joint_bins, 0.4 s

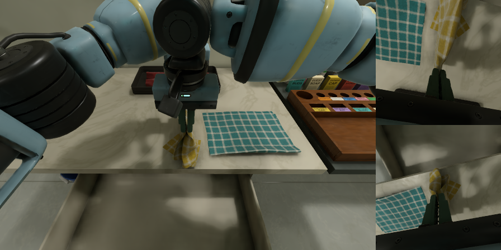R joints 139 13 -88 94 101 -94 82, 486 2 941, 7 0 -100, 1 100 0, 4. L joints 132 -6 -80 37 -92 102 -136, 642 2 941, -1 0 -100, 0 100 0, 2. Torso joints 299. Base. Head 0 45. Camera 228 -1 1202, 71 0 -71, 0 -100 0

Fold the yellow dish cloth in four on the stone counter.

122 126 125 127 122 133 128 9 123 131 126 132 126 123 128 7 128 128 128 128 128 128
